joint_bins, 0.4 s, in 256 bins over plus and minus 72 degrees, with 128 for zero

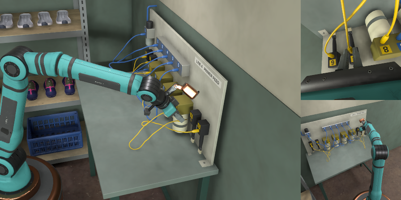R joints 31 13 88 25 45 -39, 827 -386 166, 65 -5 -76, 7 100 0, 12. Camera 278 -1407 983, 31 79 -53, 93 -35 2

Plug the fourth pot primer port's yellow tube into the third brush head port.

128 129 127 128 128 127 1
